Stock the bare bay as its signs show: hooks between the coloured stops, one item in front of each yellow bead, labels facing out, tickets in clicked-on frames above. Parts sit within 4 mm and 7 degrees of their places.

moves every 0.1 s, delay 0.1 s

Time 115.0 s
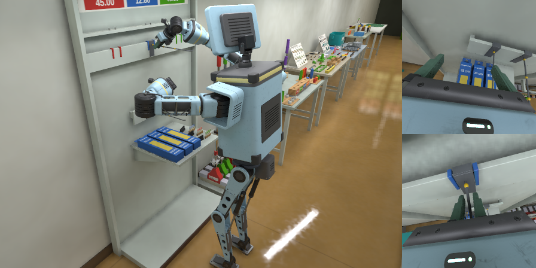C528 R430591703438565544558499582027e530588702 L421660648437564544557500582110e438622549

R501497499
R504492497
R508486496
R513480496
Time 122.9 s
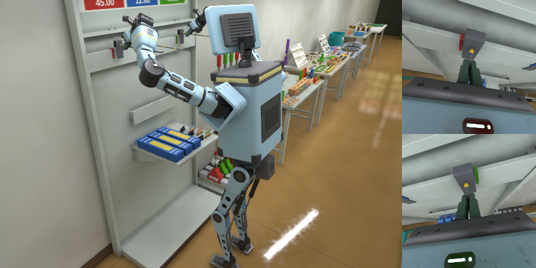C528 R475580754437565543557500582005e570592737 L396579644437565544557500582005e446589560

R500498500
L500499500
hold
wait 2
R498499501500500499500 L498499501500500499500
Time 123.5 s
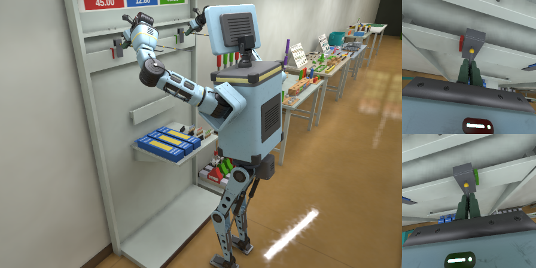C528 R474579754437564544557500582005e570592737 L396579644437564544557500582005e446588560

R495499504499500498500 L495499503499500498500
R491499507499500498500 L491499506498500498500
R489499509499500498500 L488499507498500498500
R490499509499500498500 L489499507
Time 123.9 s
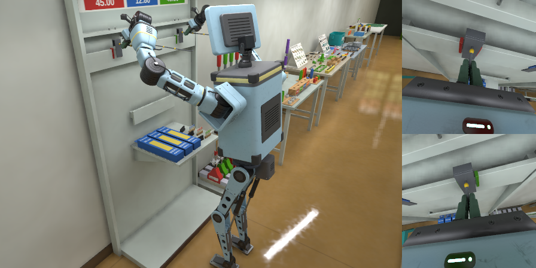C528 R472579756439566543557500582005e567590735 L394578645439567543557500582005e447588564

R492499506 L492500505
R495501503 L496502502
R498505502 L497506501
R498509501 L497510501
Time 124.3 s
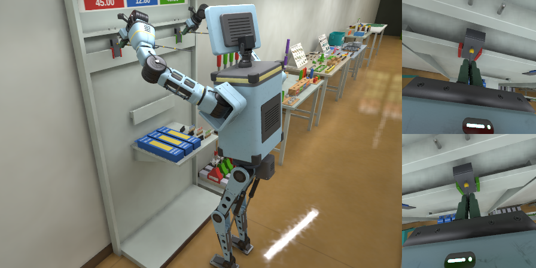C528 R469579758440568542557500582005e562589733 L391578647440568542557500582005e447587568

R498512501 L498512502
R499511501501500501500 L498512501501500501500
R500510501501500502500 L499511500502500502500
R500508500501500502500 L499508500
